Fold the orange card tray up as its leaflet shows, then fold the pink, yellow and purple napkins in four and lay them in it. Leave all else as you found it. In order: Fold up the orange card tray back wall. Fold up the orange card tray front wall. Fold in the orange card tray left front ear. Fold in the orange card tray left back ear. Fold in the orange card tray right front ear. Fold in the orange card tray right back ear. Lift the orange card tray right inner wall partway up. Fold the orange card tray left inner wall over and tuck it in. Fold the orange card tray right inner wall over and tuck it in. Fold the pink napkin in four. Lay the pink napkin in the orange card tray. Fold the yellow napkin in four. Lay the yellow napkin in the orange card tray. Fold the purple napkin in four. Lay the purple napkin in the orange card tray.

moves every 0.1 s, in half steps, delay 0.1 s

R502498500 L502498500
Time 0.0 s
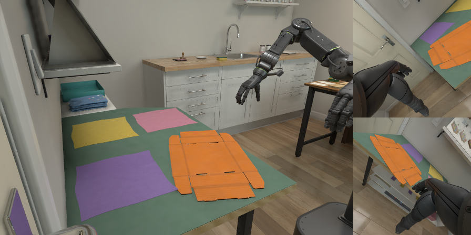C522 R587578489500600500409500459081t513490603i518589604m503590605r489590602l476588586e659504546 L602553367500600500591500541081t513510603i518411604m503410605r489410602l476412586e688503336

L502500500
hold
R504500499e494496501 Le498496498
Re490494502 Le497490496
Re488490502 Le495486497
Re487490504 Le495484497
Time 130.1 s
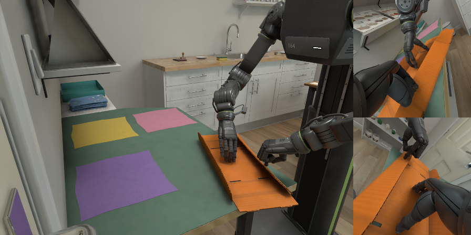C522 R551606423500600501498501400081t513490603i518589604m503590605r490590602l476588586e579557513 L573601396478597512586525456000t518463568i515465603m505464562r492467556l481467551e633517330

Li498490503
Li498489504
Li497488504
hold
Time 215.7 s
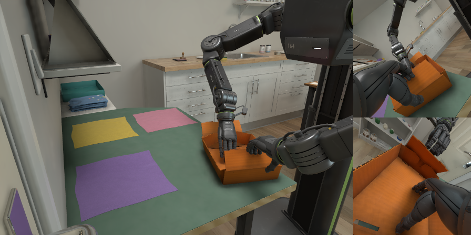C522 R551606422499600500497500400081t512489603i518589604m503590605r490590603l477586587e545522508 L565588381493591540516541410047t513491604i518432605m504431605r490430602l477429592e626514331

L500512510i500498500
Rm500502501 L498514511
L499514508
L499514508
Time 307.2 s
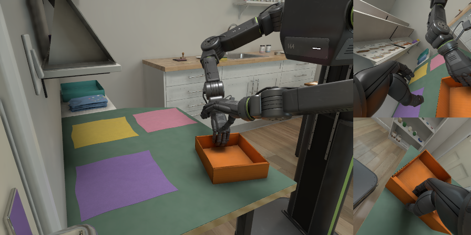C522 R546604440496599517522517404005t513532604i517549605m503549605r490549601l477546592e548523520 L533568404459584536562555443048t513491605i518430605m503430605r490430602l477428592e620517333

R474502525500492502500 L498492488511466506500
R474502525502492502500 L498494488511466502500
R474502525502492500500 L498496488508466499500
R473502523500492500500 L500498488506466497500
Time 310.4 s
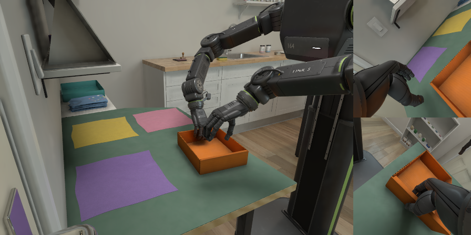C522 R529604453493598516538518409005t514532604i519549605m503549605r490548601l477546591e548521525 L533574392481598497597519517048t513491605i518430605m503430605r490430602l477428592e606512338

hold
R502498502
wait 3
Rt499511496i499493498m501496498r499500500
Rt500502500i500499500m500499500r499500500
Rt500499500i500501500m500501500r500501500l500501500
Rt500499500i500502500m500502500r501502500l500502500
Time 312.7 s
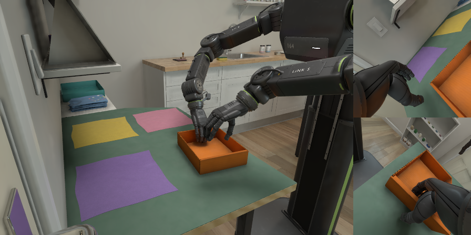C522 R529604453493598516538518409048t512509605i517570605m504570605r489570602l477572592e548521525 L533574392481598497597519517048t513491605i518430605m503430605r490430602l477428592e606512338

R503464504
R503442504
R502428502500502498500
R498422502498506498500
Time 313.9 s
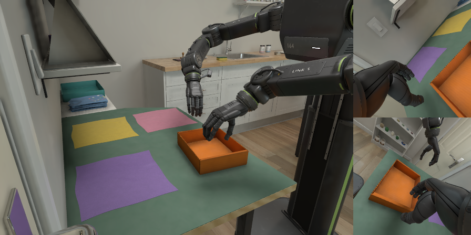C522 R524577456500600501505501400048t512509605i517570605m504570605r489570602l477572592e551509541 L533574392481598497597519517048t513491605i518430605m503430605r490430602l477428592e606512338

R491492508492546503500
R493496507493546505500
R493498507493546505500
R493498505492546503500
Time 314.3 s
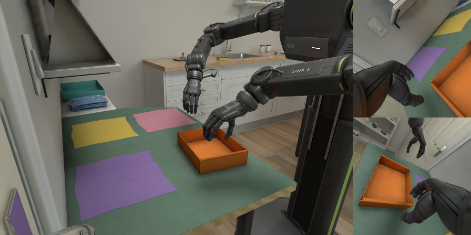C522 R522576457497600497477496403048t512509605i517570605m504570605r489570602l477572592e553508546 L533574392481598497597519517048t513491605i518430605m503430605r490430602l477428592e606513338

R493498505492546503500
R493496505495546505500
R493496505495546505500
R491496506493546505500
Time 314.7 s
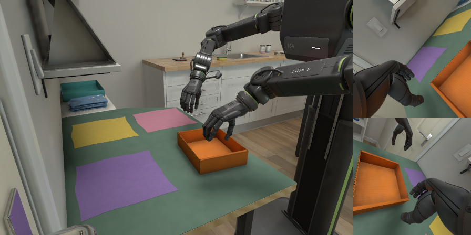C522 R520575458494600494452492413048t512509605i517570605m504570605r489570602l477572592e556511548 L533574392481598497597519517048t513491605i518430605m503430605r490430602l477428592e606513338

R491498506493546505500
R493498505493546505500
R493498505495546505500e507528493
R493498505495546505500e504526489
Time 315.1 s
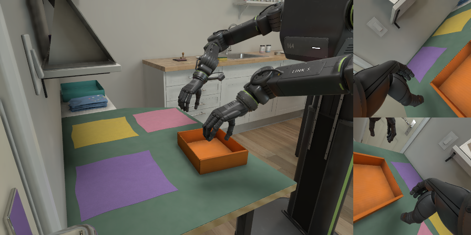C522 R518575459489599493430487430048t512509605i517570605m504570605r489570602l477572592e559517549 L533574392481598497597519517048t513491605i518430605m503430605r490430602l477428592e606513338

R493498505495548505500
R493498505493546505500
R493498505493544505500
R495498505494536503500
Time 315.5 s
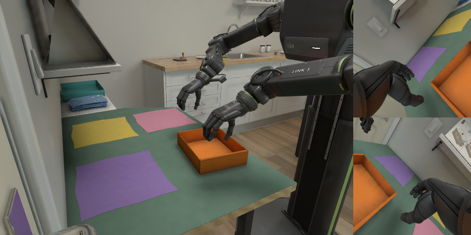C522 R516575460485599493414483453048t512509605i517570605m504570605r489570602l477572592e560522547 L533574392481598497597519517048t513491605i518430605m503430605r490430602l477428592e606513338

R496498503496526503500
R498498502
R502500500500506500500
R502500500
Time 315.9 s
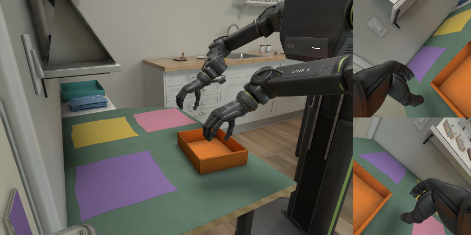C522 R515575460482598493408481466048t512509605i517570605m504570605r489570602l477572592e561525545 L533574392481598497597519517048t513491605i518430605m503430605r490430602l477428592e606513338

hold
hold
B500499500
B500494501
B501486503
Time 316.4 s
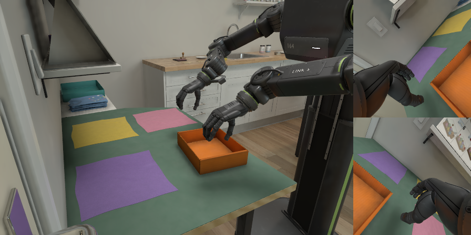C522 R515575460483598493408482466048t512509605i517570605m504570605r489570602l477572592e561525545 L533574392481598497597519517048t513491605i518430605m503430605r490430602l477428592e606513338

B502477505
R499500508 B502469506
B502462507
B503455509
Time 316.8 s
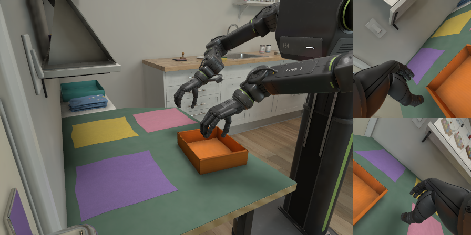C522 R512575467483598493408482465048t512509605i517570605m504570605r489570602l477572592e557525553 L531575399481598497597519518048t513491605i518430605m503430605r490430602l477428592e604513346

B504449510
B504444511
B504439512
B505435513
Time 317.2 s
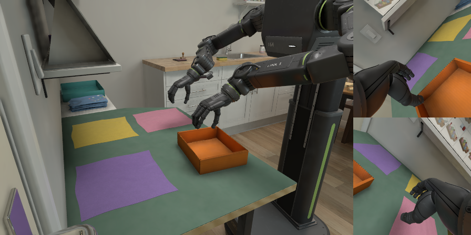C522 R505575483483598493409482462048t512509605i517570605m504570605r489570602l477572592e547525570 L526574416481598496596519521048t513491605i518430605m503430605r490430602l477428592e601513365

B505433513
B505432513
B505431514
B505432514
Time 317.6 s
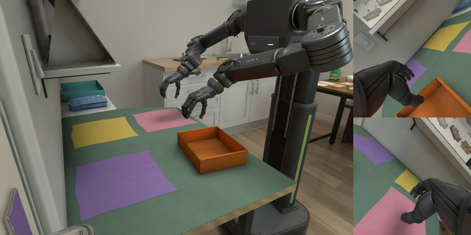C522 R495575505483598492411482459048t512509605i517570605m504570605r489570602l477572592e533525593 L518574439482598495595519524048t513491605i518430605m503430605r490430602l477428592e595513390

B505434513
B505437512
B505440512
B504445511
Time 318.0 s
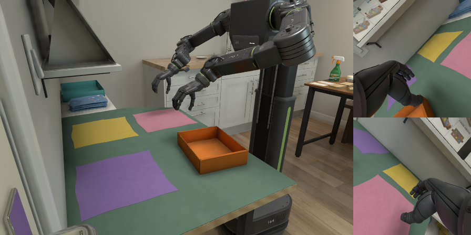C522 R483575526484598491412481455048t512509605i517570605m504570605r489570602l477572592e518525615 L509574461482598495594519528048t513491605i518430605m503430605r490430602l477428592e588513415

B503450510
B503457508
B503464507
B502471506
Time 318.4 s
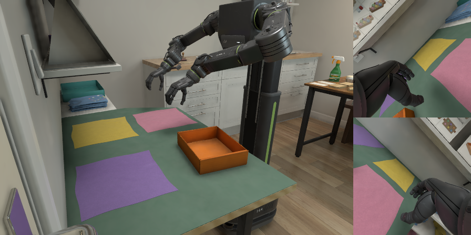C522 R474575542484598491414481453048t512509605i517570605m504570605r489570602l477572592e506525632 L502574477482598494593519531048t513491605i518430605m503430605r490430602l477428592e582513434

B501479504
B501488502
hold
hold
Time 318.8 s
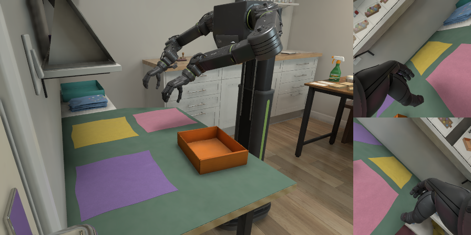C522 R470575549484598490414482452048t512509605i517570605m504570605r489570602l477572592e501525639 L498574485482598494593519532048t513491605i518430605m503430605r490430602l477428592e579513442

R505512493502500498500 L502514502502498498500 B500500500
R507530493503502495500 L498530512503496493500
R508554488505504491500 L494554523504494489500
R509570484506506489500 L493572530506494487500
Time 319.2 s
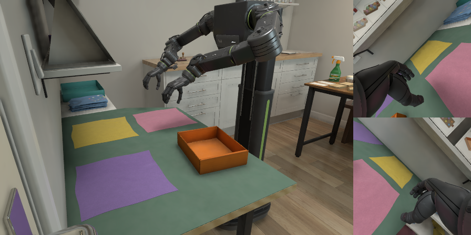C522 R470577547485599491414483452048t512509605i517570605m504570605r489570602l477572592e501526638 L498577484483598494593517533048t513491605i518430605m503430605r490430602l477428592e578514443

R510580478508506487500 L493582532506492485500e459540535
R512584476509506484500 L495586531506492485500e458538538
R512586478508504487500 L495586529506492487500
R511584484506504489500 L496586525506492489500
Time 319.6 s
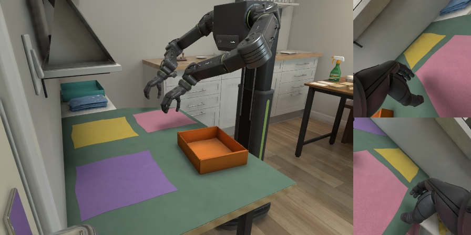C522 R472590544493600496411492454048t512509605i517570605m504570605r489570602l477572592e502532631 L497590490492600497592508538048t513491605i518430605m503430605r490430602l477428592e572520449

R509572490505502493500e508526466 L499572516
R505554495e506518477 L502556510501498496500
R504532499e504510487 L503532504
Re503504495
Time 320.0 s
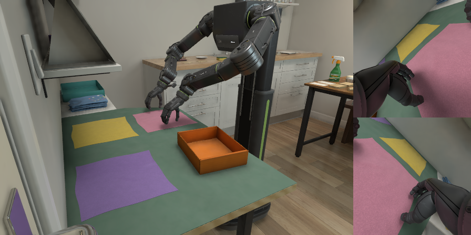C522 R473603542499600500410499456048t512509605i517570605m504570605r489570602l477572592e503537625 L496604493498600500591502541048t513491605i518430605m503430605r490430602l477428592e568527455

L502504500
L502500500
hold
hold
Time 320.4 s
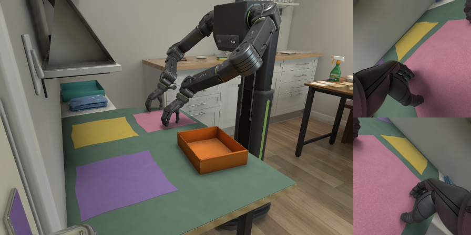C522 R473605542498600500410498456048t512509605i517570605m504570605r489570602l477572592e503538625 L497606493498600500591502541048t513491605i518430605m503430605r490430602l477428592e568528455

hold
hold
L502498500
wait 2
R502500502
R502502500 L502502500
R502504500 L502504500
R502504500 L502506500
L500504500
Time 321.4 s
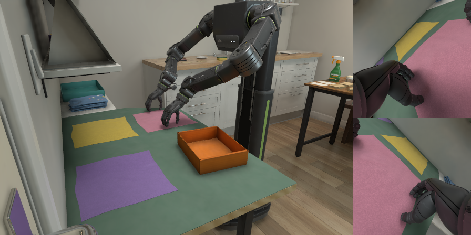C522 R473606542498600500410498456048t512509605i517570605m504570605r489570602l477572592e504538625 L497606493498600500591502541048t513491605i518430605m503430605r490430602l477428592e568528455

R502502502 L500504502
L500504502
R502504500 L502506502
L502506500
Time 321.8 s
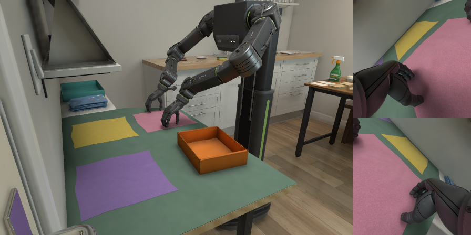C522 R473606542498600500410498456048t512509605i517570605m504570605r489570602l477572592e504538625 L496607493498600500591502541048t513491605i518430605m503430605r490430602l477428592e568529456

R502502500
hold
R500502500
hold
hold
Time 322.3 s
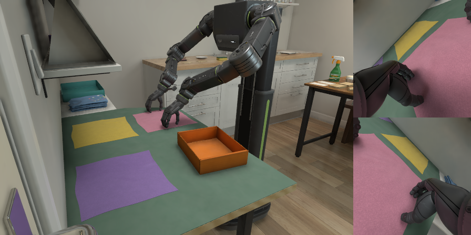C522 R473607542499600500410499455048t512509604i517570605m504570605r489570602l477572592e504538624 L496607493499600500591501541049t513491604i518430605m503430605r490430602l477428592e568529456

Rt501500500
hold
hold
R502504500 L502504500
hold
Rt502500500
Rm499501500
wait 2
R500504502t501505500i500495500m500495500r500495500l500494500 Lt500495500i500505500m500505500r500505500l500505500
hold
Ri500495500r500495500l500494500 Li500505500m500505500r500505500
Rt501505500i500495500m500495500r500495500l500494500 Lt500495500i500505500m500505500r500505500l500504500
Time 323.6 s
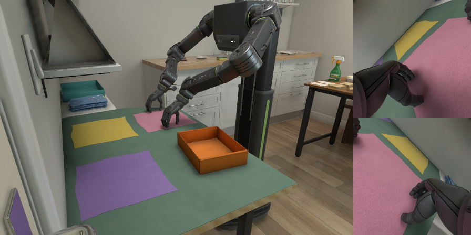C522 R473607542499600500411499455045t512509604i517566606m503567605r489567602l477567592e504538624 L496607493499600500591501541045t513491604i518434605m503433605r490433602l477432592e568529456

Ri500495500m500495500r500495500l500494500 Lt500495500i500505500m500505500r500505500l500504500
Rt501501500i500494500m500495500r500495500l500494500 Lt500499500i500505500m500505500r500505500l500504500
Ri500494500m500495500r500495500l500495500 Li500505500m500505500r500505500l500504500
Ri500494500m500495500r500495500l500495500 Li500505500m500505500r500505500l500504500
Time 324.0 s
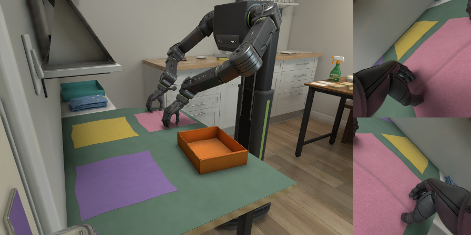C522 R473607542499600500411499455040t512509604i517561606m503563605r489561602l477561592e504538624 L497607493499600500591501541039t513490604i518439605m503438605r490439602l477436592e568529456

Ri500494500m500495500r500495500l500495500 Lt500499500i500505500m500505500r500505500l500504500
R502506502i500493500m500495500r500495500l500495500 Li500505500m500505500r500505500l500504500
Ri500492499m500495500r500495500l500495500 Li500505500m500505500r500505500l500505500
R504504501i500497499m500495500r500495500l500495500 Li500506500m500505500r500505500l500505500
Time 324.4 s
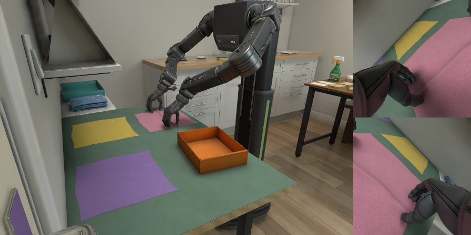C522 R473607542498600499410498455036t513509604i517558606m503557605r489555602l477554592e504538624 L496607493499600500591501541035t513492604i518445605m504442605r490445602l477441592e568529456

Rm500495500r500494500l500495500 L502506502i500506500m500505500r500505500l500505500
Rm500494500r500494500l500495500 Li500507500m500505500r500505500l500505500
R502506502m500494500r500494500l500495500 L504506501i500504499m500506500r500505500l500505500
Rm500494500r500494500l500495500 Li500502499m500506500r500505500l500505500
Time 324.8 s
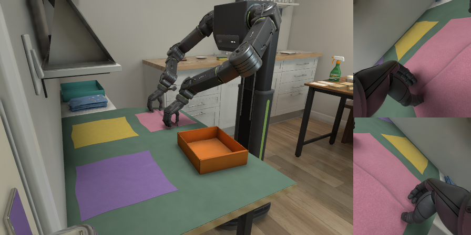C522 R473607542498600499410498455030t512510604i518555605m503551605r489548602l477548592e504539624 L496607493498600499591502541030t513491604i518449606m504448606r490451602l477447592e568529456

R502504502m500494500r500494500l500495500 Lm500506500r500505500l500505500
Rm500494500r500494500l500495500 L504504501m500506499r500506500l500505500
Rm500495500r500495499l501496500 Lm500506500r500506500l500505500
Rm500495500 L504506501m500505500l500506500
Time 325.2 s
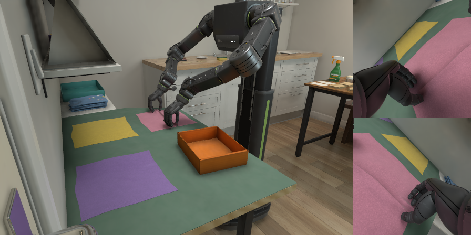C522 R473607542498600500411498455027t512510604i518555605m503545605r489541603l476542592e504539624 L496607493498600499591502541024t513490604i518451605m504454605r490457603l477453592e568529456

Rm500495500 Lm500505500l500506500
Rt501513499i500496499m501498499r500504500l500504500 Lt500494500i500501500m500501500r500499500l500503500
R502506502t502526496i500489497m501496498l500504500 Lt501481498i500507498m500503499r500499500
Rt503537490i499483495m501494496r500503500l500503500 Lt502469493i499514495m500505497r500500499
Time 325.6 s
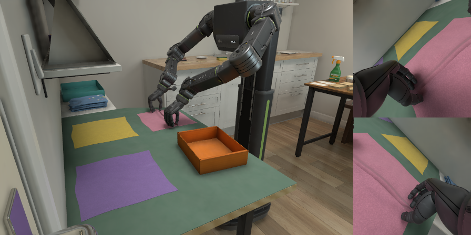C522 R473607542498600500411498455023t512511604i518554605m503539605r489539602l477541592e504539624 L496607493498600499591502541021t513489604i518451605m504460605r490461602l477459592e568529456

Rt503534488i499484494m501492496r500499500l500499500 Lt504462487i499518492m501509495r500502500l500501500
R500502500t502523490i499488496m501491496r500496500l500496500 Lt503471488i499515494m501509496
R500502502i500488495 Lt503475489
R501504504t503524489i500487495 L502504500t503474489i500515494
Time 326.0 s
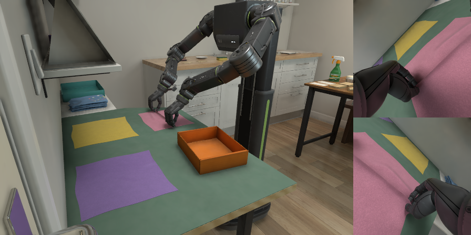C522 R473607542499600500411498455000t514530602i516544603m502538604r489540602l477542592e504539624 L497607493499600500591502541000t513472603i516459603m503463604r490462602l477460592e568529456

Rt503525488i500486494 Lt503472487i499516493m501508496
Rt503526488
Lt503471487i499517492
hold
